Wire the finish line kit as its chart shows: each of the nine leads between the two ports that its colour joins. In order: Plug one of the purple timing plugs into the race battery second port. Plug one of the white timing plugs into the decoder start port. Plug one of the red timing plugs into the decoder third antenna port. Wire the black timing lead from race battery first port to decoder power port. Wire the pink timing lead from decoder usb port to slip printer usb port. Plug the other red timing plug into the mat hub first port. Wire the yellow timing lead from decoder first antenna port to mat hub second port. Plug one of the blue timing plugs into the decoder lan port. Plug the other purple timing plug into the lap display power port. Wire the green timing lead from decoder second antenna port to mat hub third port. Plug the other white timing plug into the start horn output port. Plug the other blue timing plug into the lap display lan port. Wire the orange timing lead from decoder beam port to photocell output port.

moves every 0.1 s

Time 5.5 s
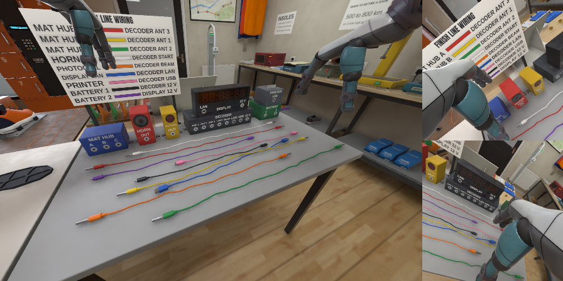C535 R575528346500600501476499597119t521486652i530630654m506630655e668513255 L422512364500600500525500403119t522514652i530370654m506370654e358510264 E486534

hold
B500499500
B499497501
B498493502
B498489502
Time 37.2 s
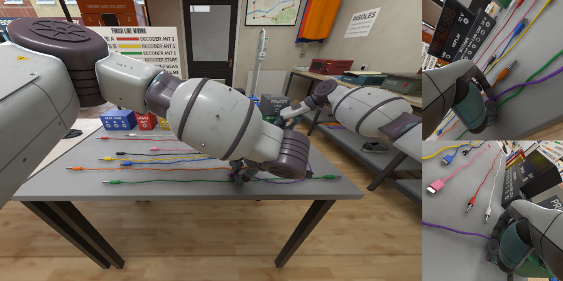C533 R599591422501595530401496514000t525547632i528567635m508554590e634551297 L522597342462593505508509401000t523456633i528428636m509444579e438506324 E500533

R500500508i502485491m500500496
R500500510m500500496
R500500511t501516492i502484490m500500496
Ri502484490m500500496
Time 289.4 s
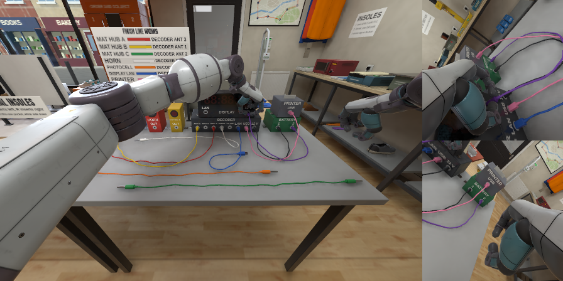C533 R626561358526596510500489599005t524540633i526577636m509554593e671533230 L548568422500595532400501496004t526460634i533427636m508446580e444530329 E500533

Lt499504500i498494500m500500504
Lt500501500i500498500m500499504
Lt500498500
hold
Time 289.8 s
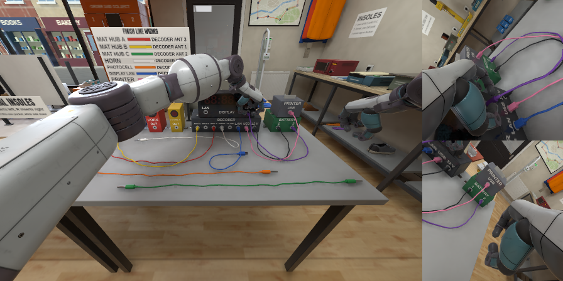C533 R626561358526596510500489599005t524540633i526577636m509554593e671533230 L548568422500595532400502496007t525462634i532423636m508446584e443530329 E500533

L500501501
hold
L500502500499499500500
L500504494499497499500
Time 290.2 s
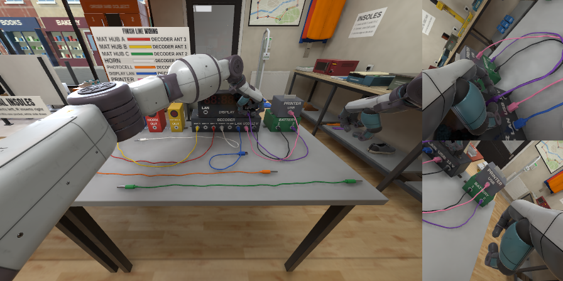C533 R626562358526596510500489599005t524540633i526577636m509554593e670533230 L548569422500595532400502495007t525461634i532423636m508445585e443530329 E500533

L500506489499495499500m500499500
L499505489499494499500i499500500m500500501e487495500
L499502492499494499500t499500500i497500500m500501504
L499500496i496500500m500501506
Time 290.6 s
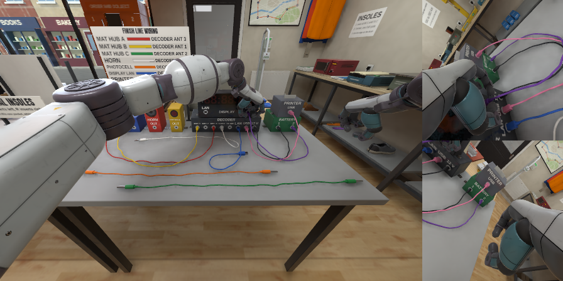C533 R626561358526596510500489599005t524540633i526577636m509554593e671533230 L547570418499595531401503487006t525461634i530423636m508446588e437529328 E500533

Li496500500m500500505
L501501500m500500503
Lm500500502
Lt499498500i499502500m500500502
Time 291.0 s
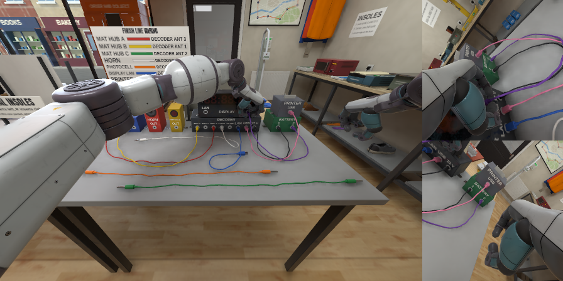C533 R626561358526596510500490599005t524540633i526577636m509554593e670533230 L548570417499595530401503487006t524461634i527423636m508446592e437529328 E500533

Lt500495500i500506500
hold
Lt500496500i501506500
Lt500497500i501506500
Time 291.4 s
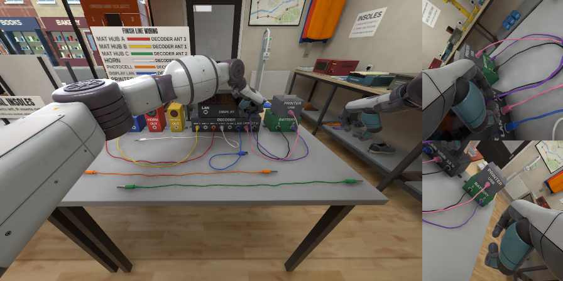C533 R626561358526596510500490599005t524540633i526577636m509554593e670533230 L548570417499595530401503487000t524456634i527430636m508446593e437529328 E500533

Lt500497500i501506500
L500500501t500499498i500503498
L501498501t501490495i502510494m500500497
L501497501t502483491i503516490m500501496
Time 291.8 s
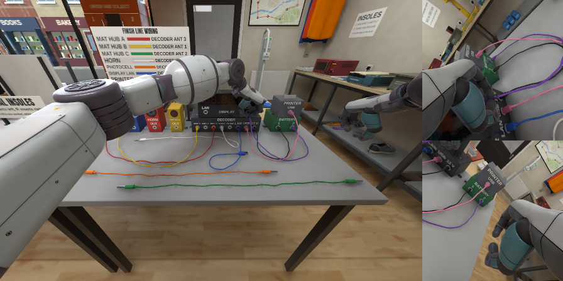C533 R626561358526596510500490599005t524540633i526577636m509554593e671533230 L548570418499595530401503487000t525454633i528433635m508446591e437529328 E500533

Lt502481491i503517490
L500500503m500500496
L500501506m500500496
L500501508t502483491m500500496
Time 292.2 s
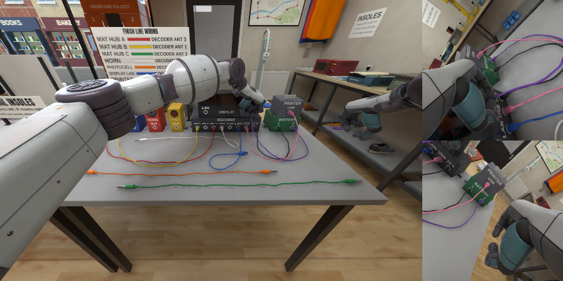C533 R626561358526596510500489599005t524540633i526577636m509554593e671533230 L548569418499595531401504487000t525454633i528434635m508446586e438529329 E500533

L499501510m500500496
L498502511
L497502511m500500496
hold
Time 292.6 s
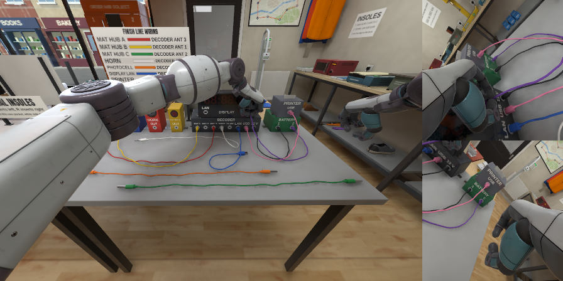C533 R626561358526596510500489599005t524540633i526577636m509554593e671533230 L549570420499595531401504487000t526454633i528434635m508446582e440529329 E500533

Lm500499497
hold
L498501505
L498501503m500499499
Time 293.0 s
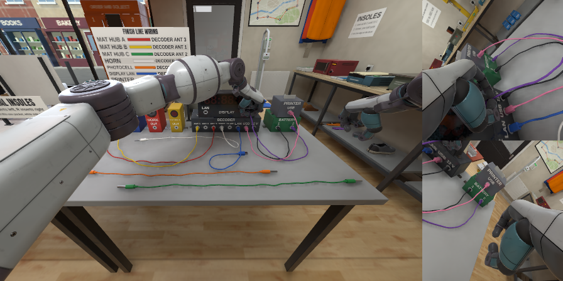C533 R626561358526596510500489599005t524540633i526577636m509554593e671533230 L548570420499595531401504487000t526454633i528434635m508445579e439529329 E500533

L498501503
L498501503
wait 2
L498501502t501485492i502514491m500500501
L498500501t500492496i501505496m500501506
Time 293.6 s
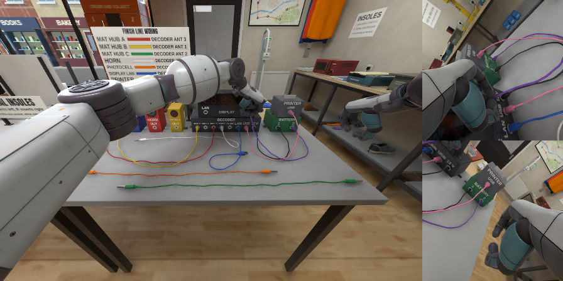C533 R626561358526596510500489599005t524540633i526577636m509554593e670533230 L548570419499595531401504487000t525454633i529434635m508444579e439529329 E500533

Lt499501499i499495499m500502510
L499499500t499505500i499492500m500500508
L500495499i499492501m500500508
L500489498t499503501i498496501
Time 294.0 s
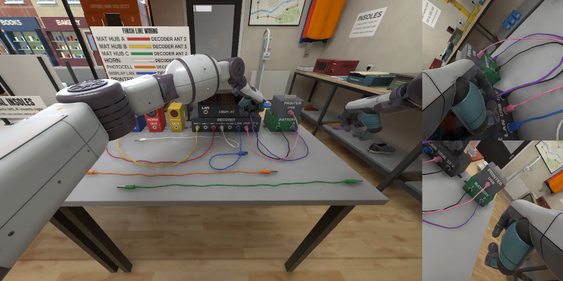C533 R626561358526596510500490599005t524540633i526577636m509554593e670533230 L548569419499595531401504487002t524457633i528426635m508445590e438529328 E500533

L500484498502499500500t500503501i499497500e496488498
L500480499505499500500i499498500e493483497
L499478498509500500500t500502500
L500477496512500500500
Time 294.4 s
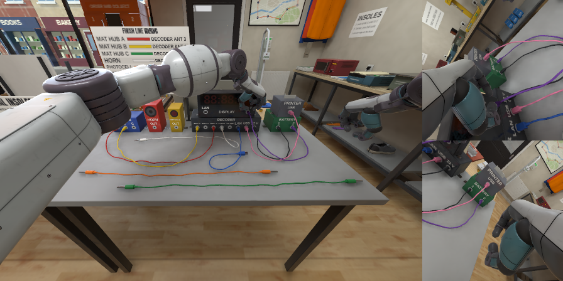C533 R626561358526596510500489599005t524540633i526577636m509554593e670533230 L548561419499593537401504486006t524460633i526423635m508446593e436523327 E500533

L500479494513499500500
L500480493513499500500
L500488495508500500500
hold
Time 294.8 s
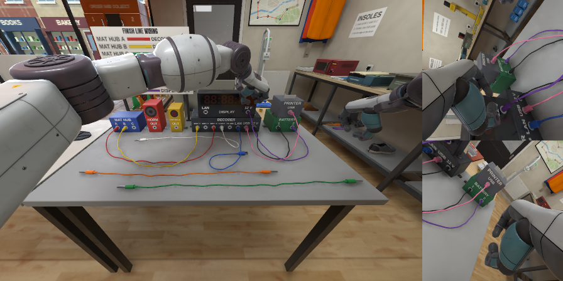C533 R626561358526596510500489599005t524540633i526577636m509554593e671533230 L548552417498585552401507486006t524461633i526423635m508446593e429517326 E500533

hold
L500501501500500500500
L500500500
B499500500
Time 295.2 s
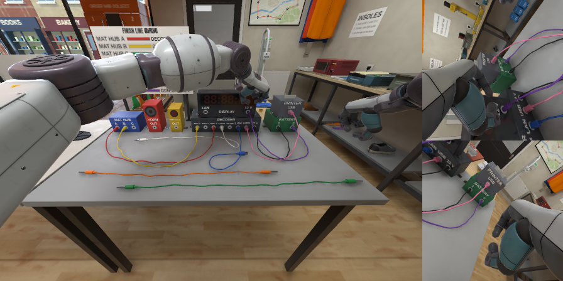C533 R626562358526596510500490599005t524540633i526577636m509554593e670533230 L548553417498585552401507486006t524461633i526423635m508446593e429517326 E500533

B491500500
B480500500
B473500500
B478501500
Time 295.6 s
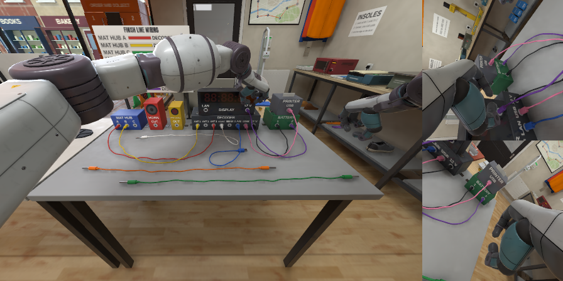C533 R626562358526596510500490599005t524540633i526577636m509554593e670532229 L548553417498585552401507486006t524461633i526423635m508446593e429517325 E500533

hold
hold
hold
hold
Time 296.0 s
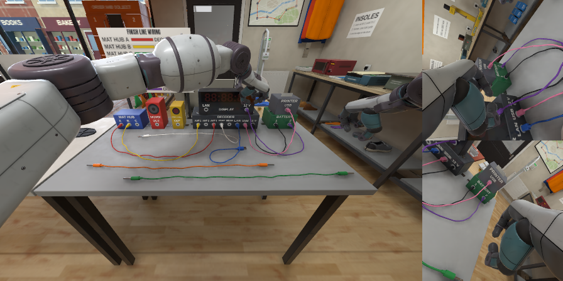C533 R626562358526596510500490599005t524540633i526577636m509554593e671533229 L548553417498585552401507486006t524461633i526423635m508446593e429517325 E500533

hold
hold
hold
hold
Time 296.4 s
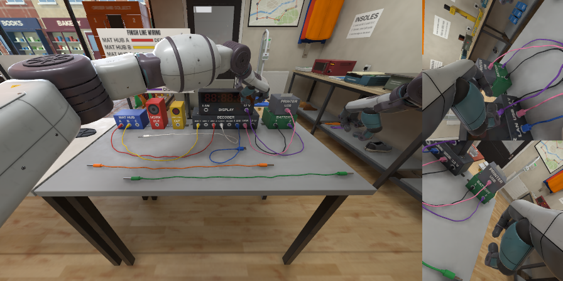C533 R626561358526596510500489599005t524540633i526577636m509554593e671533230 L548552417499585553401507486006t524461633i526423635m508446593e429517326 E500533

hold
hold
R500500498t500499500i500501500 L491501493
R500502497 L481504487
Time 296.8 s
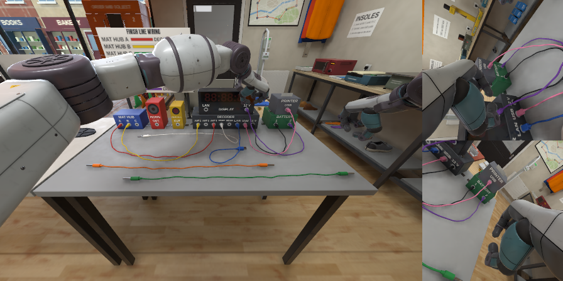C533 R626562358526596510500489599006t524540633i526577636m509554593e670533230 L547553416498585552401507486006t524461633i526423635m508446593e427517325 E500533

R500504497 L471507482500496500500
R500505496 L465508478499492499500e461492489
R501505495500500499500 L461508474499488498500e458489486
R501505495 L459508472499484498500e459489484
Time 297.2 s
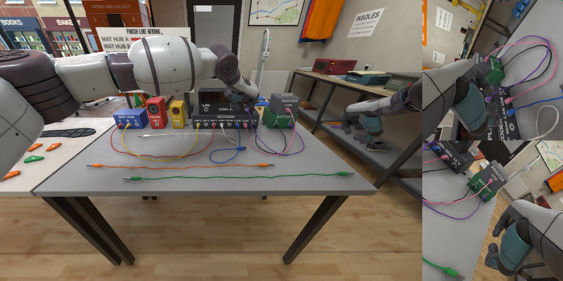C533 R626564357527596510500489599007t524539633i526578636m509554593e671534228 L533556407494585552403508476006t524461633i526423635m508446593e411515321 E500533

R501505494500500498500 L458509472498483499500e461491483
R501506494 L457509472498483499500e463495483
R501506493499500498500 L457507472498483499500e465497483
R501507492 L457509472498484499500e466498482
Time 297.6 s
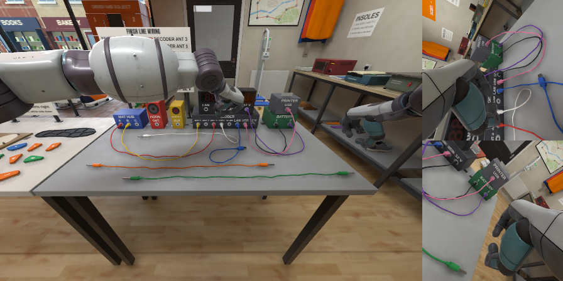C533 R626566354529595510500490599007t524539633i526578636m509554593e671535226 L514560395484586548412510453006t524461633i526423635m508446593e394513313 E500533

R501505491500500498500 L457506473498485499500
R502507490500500498500 L457507472498485499500
R502507490499500498500 L457507472498485499500
R501507490499500498500 L457507472498485499500e471499479
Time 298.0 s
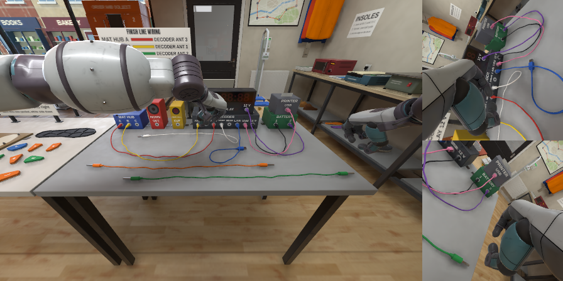C533 R627569350531594510499490600007t524539633i526578636m509554593e672536223 L496563383477588542425512435006t524461633i526423635m508446593e380514305 E500533

R501509490500500498500 L456507473498486500500
R502510491500500498500 L456506472499486500500
R501511492499500498500 L457508472498486500500e472504477
R501511494 L457508473498485499500e473503476
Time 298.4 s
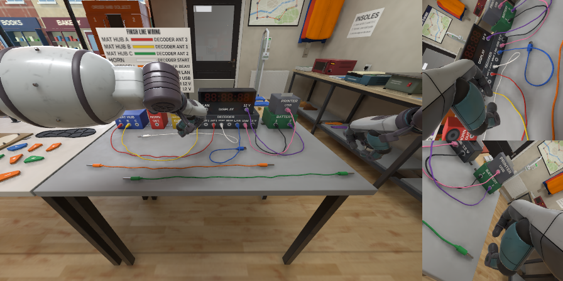C533 R628573346534594509499491600007t524539633i526578636m509554593e672538219 L477566371471589536440512421006t524461633i526423635m508446593e367515295 E500533

R501511495500501499500 L456509473498484499500e475504476
R501510495500501499500 L456509473498484500500e476505476
R500509496500500498500 L457510473498484500500e477506476
R500509497 L457511474498483499500e479508476
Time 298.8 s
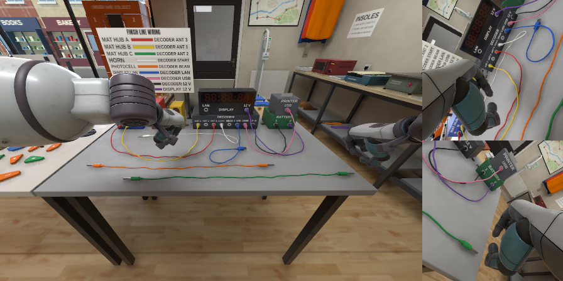C533 R628577344536593509500491600007t524539633i526578636m509554593e672539217 L459571359467590527459512410006t524461633i526423635m508446593e356518284 E500533

R500509498 L457513474498482499500e480508476
R500509498499500499500 L457514475498482500500e482507477
R500507498 L460514476498482500500
R500506498 L462516477497482499500
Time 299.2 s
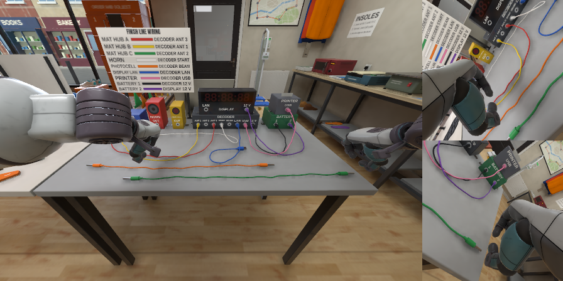C533 R628580343537592508499491600007t524539633i526578636m509554593e672539217 L441576347464592517483512402006t524461633i526423635m508446593e347522273 E500533

R501505499 L465517479497483499500
R500505499 L469516482498485500500
R500504499 L476514486498491501500e492506486
R500504499 L484510490e493503487
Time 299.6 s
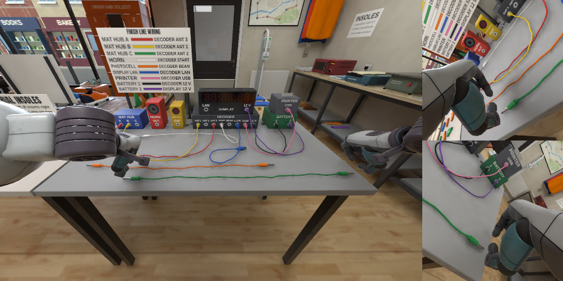C533 R628582343537592508499491600007t524539633i526578636m509554593e672540216 L428583339463593507503509400006t524461633i526423635m508446593e342526265 E500533

L492505495
L497502498500500500500
hold
hold
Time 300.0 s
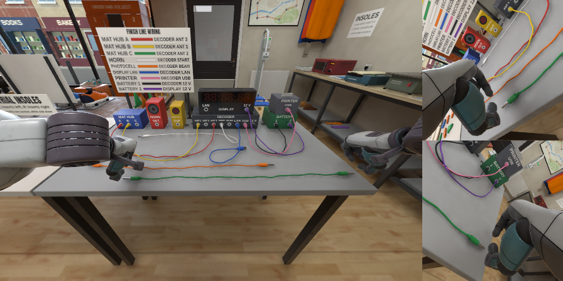C533 R628583343537592508499491600007t524539633i526578636m509554593e672540216 L426584337463593507504509401006t524461633i526423635m508446593e340527262 E500533

R497506501500501494500 L505506502499499506500
R493512502500502488500 L510513503499498512500
R491517503500502484500 L512517504499497516500
R492519503500502484500 L511519504498497517500
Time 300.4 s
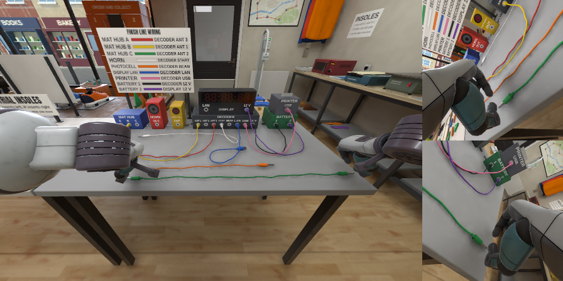C533 R627587343550586507500491600007t524539633i526578636m509554593e672539222 L428588338450587505505509401006t524461633i526423635m508446593e347526275 E500533

R493519501500502484500 L509519502498497517500e534495545
R494519501500502485500 L507519501499498515500e534490539
R496518500500501490500 L505519500500499510500e527489528
R498517500 L503517500e515495516
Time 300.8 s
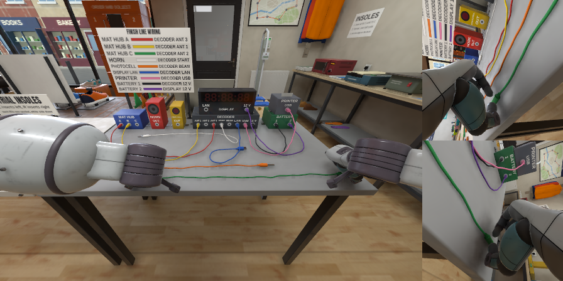C533 R625594343566575506501491600007t524539633i526578636m509554593e670539233 L430596339434575502506508401006t524461633i526423635m508446593e360523290 E500533

R499509500500500499500 L501509500500500501500e506500505
hold
R500502500
Rt500501501i500498500 Lt501499501i500502500
Rt501504501i501495500 Lt501495501i501505500
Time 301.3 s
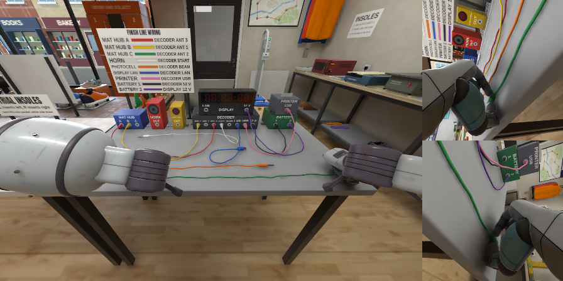C533 R625597344567574506501491600006t523540633i526578636m509554593e670539235 L431598339433574502506509401006t523460633i526422635m508446593e361523292 E500533

Ri501494500
Rt501504500i501494499 Li501505500
Rt500503500i500494500 Lt501497500i501505500
Rt500499499i500499499 Lt501502500i500501500
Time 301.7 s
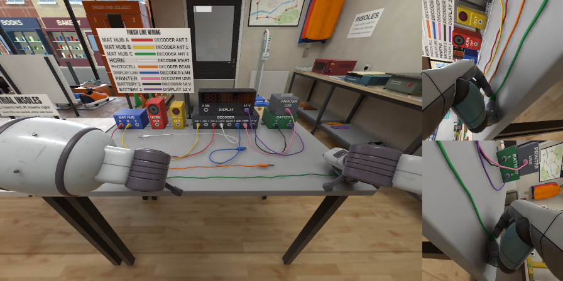C533 R625597344566574506501491600000t524543633i527573636m509554593e670539235 L431598339433574503506509401000t524456633i527425636m508446593e361523292 E500533

Rt501503497i501495497m500500498 Lt501497497i501505497m500500498
Rt502509495i502490494m500499496 Lt502492495i502510494m500501496
Rt502512494i503487493 Lt502488494i503513493
Rm500500496 Lm500500496
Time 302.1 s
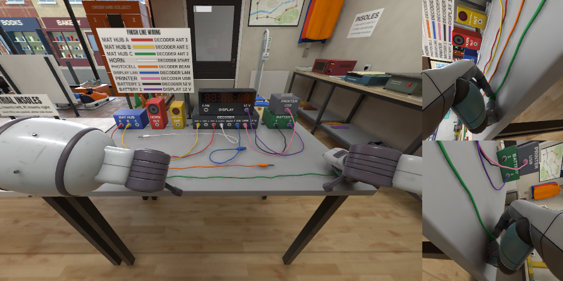C533 R625597344567574506501491600000t524544632i527572635m509553589e670539234 L431598339433574502507509401000t524455632i527426634m509446589e361523292 E500533

Ri502487494m500500496 Lm500500496
Rt501512495m500500496 Lm500500496
Rm500500496 Li501513494m500500496
R500501500m500500496 L500502499m500500496
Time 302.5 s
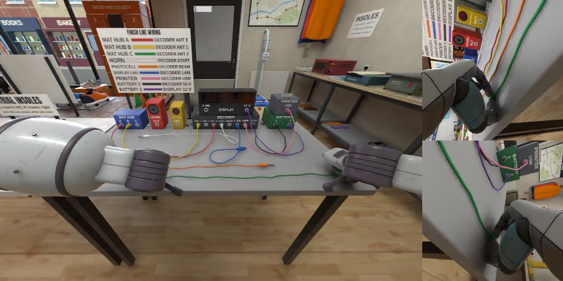C533 R625597344566574506501491600000t524544632i527572635m509554584e670539235 L431598339433574502507509401000t524455632i527426634m509446584e361523292 E500533

R500494500 L499495500
R498484501t502512494m500501497 L499485501m500499497
R494472503t502511495i502489494 L498473503t501490495i502511495m500499497
R489465506t501507497i501493496m500501498 L496466506t501494497i502507497e495483490
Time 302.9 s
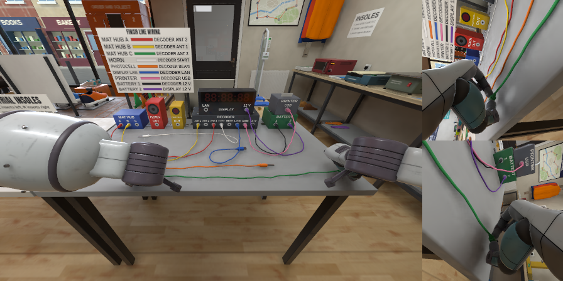C533 R624591344566575506501491600000t524544633i527572636m509554580e670538235 L430592339433574502506509401000t524455633i527426635m509445580e360521290 E500533

R484464510t501505498i501494497m500501498e495486520 L492463511499502501500t501496498i501506498m500499498e493480486
R481466513e492483526 L489466514499505501500e486485480
R479473513m500501499e491485527 L487473515499511501500e480491473
R478482512e491489527 L485482514499516501500t500493497i501507497e476498467
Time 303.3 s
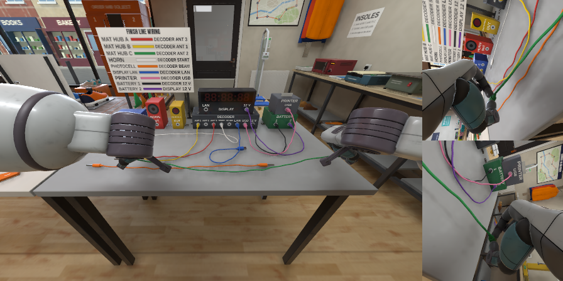C533 R616576349566575506501491600000t524543633i527572636m509556578e667532244 L426578345433574506498507400000t524456633i527427635m509444578e355514282 E500533

R476487512500498499500e490490526 L482486515498518502500t501492496i502508496e473503463
R474489512499496499500e490490525 L479488517498518501500t501490495i502509495
R470490513499490499500e491491520 L477490520498519501500t501489494i502511494e471519458
R467491514498485498500 L474491521499519501500t502488494i502512493e472524457
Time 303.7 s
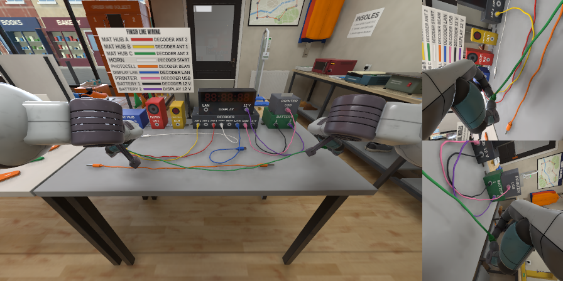C533 R605571354567574510494492599000t524543633i527572636m509556578e663528254 L418572353434572521472503404000t524456633i527427635m509444578e344518266 E500533

R464492514498483498500 L472492522499519501500
R462493515498482499500t501507497i501493496 L472492523499519501500t501486493i502513493
R461495516498482499500t502509496i502491495 L472495524498519501500
R459496516498482499500t502510495i502490494e490492518 L472496525498519501500
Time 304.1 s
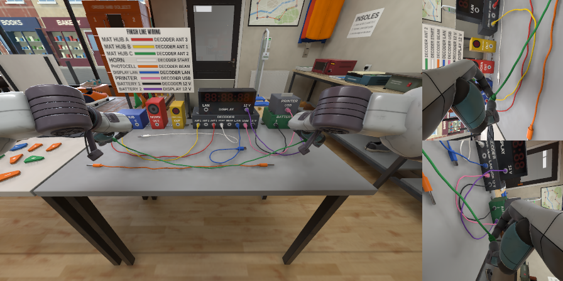C533 R589568361565572524469496595000t524543633i527572636m509556578e659525262 L407569363440571536448500415000t524455633i527427635m509444578e336525251 E500533

R456496516498481499500t502511495i502489494e488492520 L472497526498519501500
R454496517498481499500t502513494i503488493e487492521 L472498526498519501500e492513481
R452498517499482499500e485493524 L473499527498518501500
R451500517498482499500i502486493e484495525 L473503527498518501500
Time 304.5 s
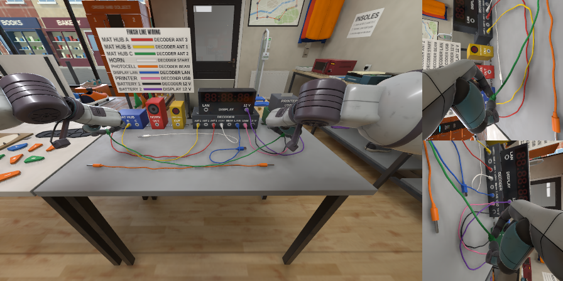C533 R570567369558571539445500583000t525544633i529572636m509556578e653522272 L396568374450572548427495431000t524455633i527427635m509444578e333529244 E500533

R450499517498482499500t501513494e481493526 L476501527499518500500
R450500517498483500500e480493526 L480502525498518500500
R450500516498483500500e478493526 L484503524498517501500
R450500517499483499500e477494526 L488503524499517501500
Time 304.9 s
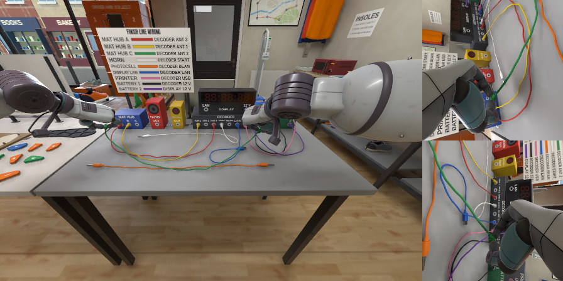C533 R548566376549572550426504567000t524544633i527572636m509556578e644518283 L388568386462573558413492452000t524455633i527427635m509444578e333529245 E500533

R450501517499484499500e475496527 L491504522499516501500
R450502517498484499500e473496527 L494503521498516501500
R450501518498484499500e474495525 L497503520498515501500
R451502518499484500500e471497525 L500504520498515501500
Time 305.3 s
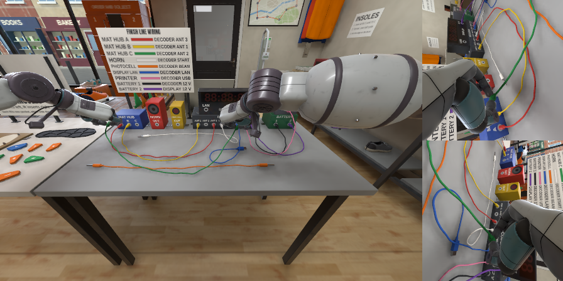C533 R526567384538572558413507548000t524544633i527572636m509556578e632516295 L386570395475574563404490474000t524455633i527427635m509444578e335528252 E500533

R452503521499484500500e471499524 L502505521499515502500
R454504525498484500500e469500524 L505505523499515502500
R458507530498484499500e469502523 L507507525499512501500
R462508536499484499500e469504522 L508507526499508500500
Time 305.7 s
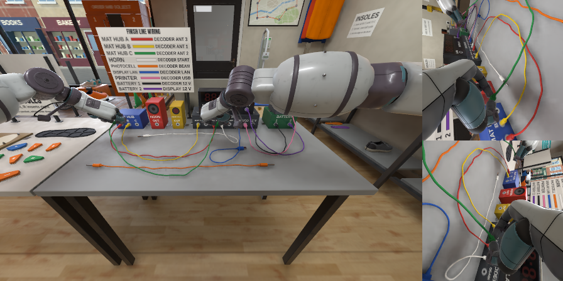C533 R506568394526573563404510527000t524544633i527572636m509556578e619515306 L388571404487574566401488494000t524455633i527427635m509444578e340528263 E500533

R468511540499484499500e469507521 L510509527
R473512543499484500500 L512508528500501501500t502488495i503512494
R480513542499488500500 L513509525t501490496i502510495
R486512539499492500500 L512508522t501489495i502512494
